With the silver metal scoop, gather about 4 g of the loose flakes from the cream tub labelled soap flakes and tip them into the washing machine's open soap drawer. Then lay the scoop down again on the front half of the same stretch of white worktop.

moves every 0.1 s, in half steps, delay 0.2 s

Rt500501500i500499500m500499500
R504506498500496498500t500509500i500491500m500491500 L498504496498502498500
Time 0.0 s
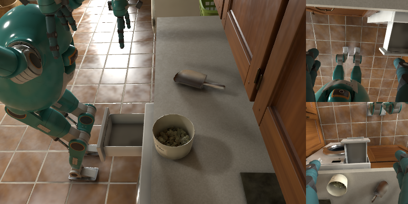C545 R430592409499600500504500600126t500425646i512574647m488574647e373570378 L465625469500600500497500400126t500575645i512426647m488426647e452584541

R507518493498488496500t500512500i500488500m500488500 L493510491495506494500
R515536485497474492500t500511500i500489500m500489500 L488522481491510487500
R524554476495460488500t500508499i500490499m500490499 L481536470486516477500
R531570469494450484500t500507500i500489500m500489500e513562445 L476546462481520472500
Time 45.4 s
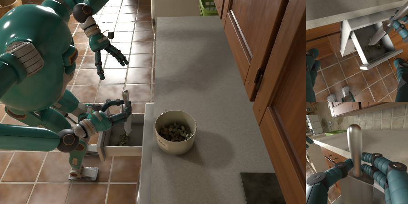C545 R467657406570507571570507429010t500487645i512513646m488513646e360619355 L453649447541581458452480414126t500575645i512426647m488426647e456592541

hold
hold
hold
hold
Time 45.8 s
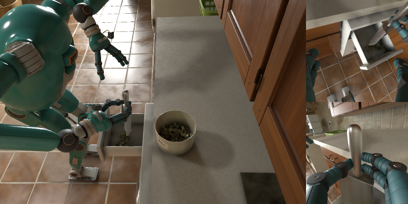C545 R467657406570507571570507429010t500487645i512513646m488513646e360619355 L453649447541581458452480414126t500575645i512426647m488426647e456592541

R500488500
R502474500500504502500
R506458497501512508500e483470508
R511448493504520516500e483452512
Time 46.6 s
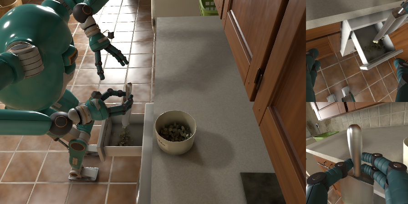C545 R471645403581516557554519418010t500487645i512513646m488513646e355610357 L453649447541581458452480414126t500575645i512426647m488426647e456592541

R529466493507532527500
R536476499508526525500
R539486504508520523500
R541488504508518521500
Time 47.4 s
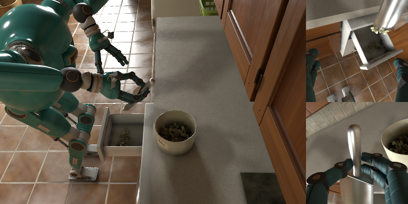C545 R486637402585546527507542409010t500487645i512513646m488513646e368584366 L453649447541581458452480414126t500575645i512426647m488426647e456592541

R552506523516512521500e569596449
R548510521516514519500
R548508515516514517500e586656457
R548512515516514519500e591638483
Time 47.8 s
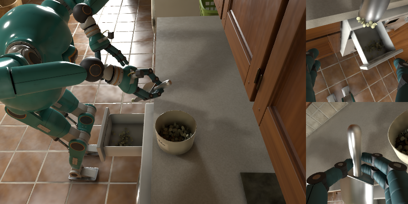C545 R499640407578557525489552415010t500487645i512513646m488513646e388601357 L453649447541581458452480414126t500575645i512426647m488426647e456592541

R557516527518518520500e608614512 Le500500500
R574530539527524528500e626594540
R586540554533530531500
R584546562537532531500
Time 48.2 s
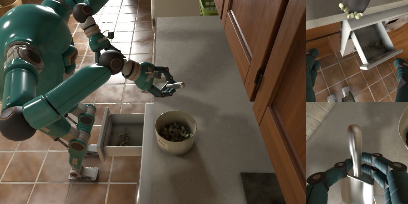C545 R510643411573564524472559425010t500487645i512513646m488513646e404623356 L453649447541581458452480414126t500575645i512426647m488426647e456592541

R574552561535532529500
R560554555530528523500
R544552542524522516500
R527546526515514509500
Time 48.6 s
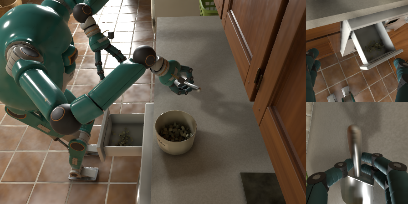C545 R527653424562574526443566451010t500487645i512513646m488513646e429636370 L453649447541581458452480414126t500575645i512426647m488426647e456592541

R513536513508508503500
R502528504
R500520500
R500512498
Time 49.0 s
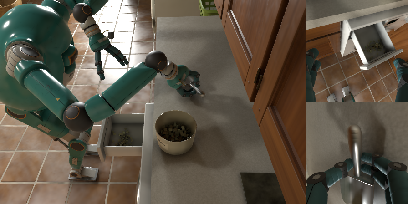C545 R532663430560575528435566463010t500487645i512513646m488513646e435641377 L453649447541581458452480414126t500575645i512426647m488426647e456592541

R500506500
hold
hold
hold
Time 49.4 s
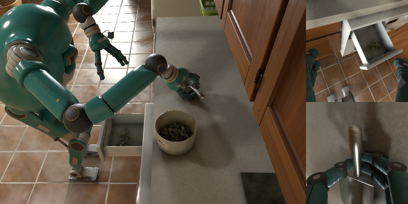C545 R532664429561574528435567463010t500486645i512513646m488513646e434643377 L453649447541581458452480414126t500575645i512426647m488426647e456592541

hold
hold
hold
hold
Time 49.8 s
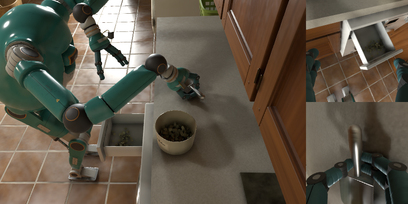C545 R532664429561574528435567463010t500486645i512513646m488513646e434643377 L453649447541581458452480414126t500575645i512426647m488426647e456592541

hold
hold
hold
hold
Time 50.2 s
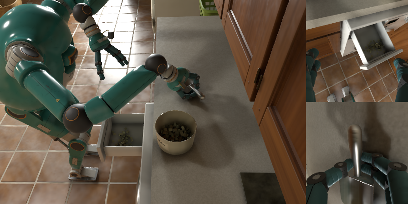C545 R532664429561574528435567463010t500486645i512513646m488513646e434643377 L453649447541581458452480414126t500575645i512426647m488426647e456592541

hold
hold
hold
hold
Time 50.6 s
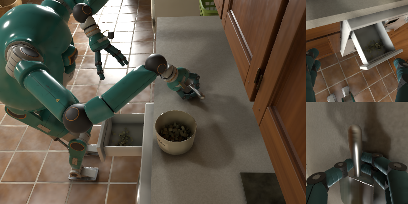C545 R532664429561574528435567463010t500486645i512513646m488513646e434643377 L453649447541581458452480414126t500575645i512426647m488426647e456592541

hold
hold
R500502500t500516493i500487494m500487495
R500500500t500501500i500499500m500499500
Rt500499500i500501500m500501500
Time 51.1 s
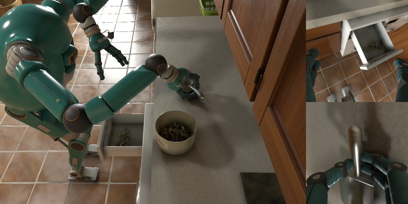C545 R532664429561574528435567463010t500486645i512513646m488513646e434643377 L453649447541581458452480414126t500575645i512426647m488426647e456592541

R500500500t500498500i500503500m500503500
R498494498t500497499i500504500m500504500
R494488497t500492499i500509500m500509500
R487476495t500484500i500516501m500516500
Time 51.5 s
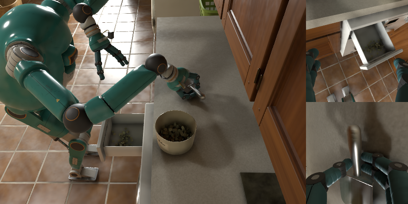C545 R532664429561575528435567463015t500483646i512515646m488515646e435643377 L453649447541581458452480414126t500575645i512426647m488426647e456592541

R481464492t500478500i500522500m500522500
R473454493i500517500
R465450493m500511500
R455446496t500496500
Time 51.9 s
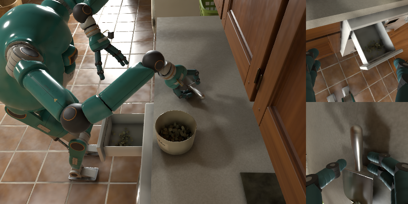C545 R529660428561575528435567463043t500469645i512529647m488529647e433640375 L453649447541581458452480414126t500575645i512426647m488426647e456592541

R448442499i500502500
R446442501
R450448501
R460462502
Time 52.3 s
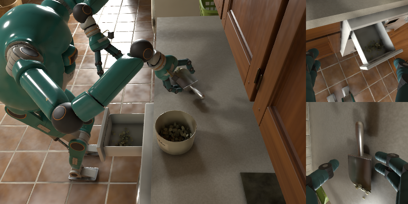C545 R519646427561574528435567463064t500459645i512540646m488540647e428633369 L453649447541581458452480414126t500575645i512426647m488426647e456592541

R474476503
R490490501
R498496500
hold
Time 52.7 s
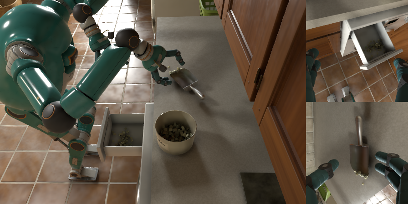C545 R511639427561574528435567463064t500459645i512540646m488540647e426630367 L453649447541581458452480414126t500575645i512426647m488426647e456592541

hold
hold
hold
hold
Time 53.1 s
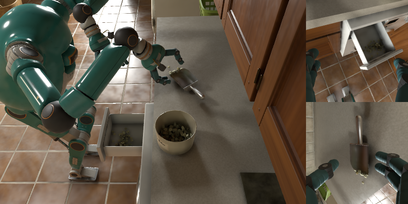C545 R511639427561574528435567463064t500459645i512540646m488540647e426630367 L453649447541581458452480414126t500575645i512426647m488426647e456592541

hold
hold
hold
hold
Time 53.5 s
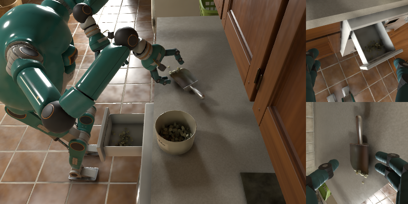C545 R511639427561574528435567463064t500459645i512540646m488540647e426630367 L453649447541581458452480414126t500575645i512426647m488426647e456592541

done
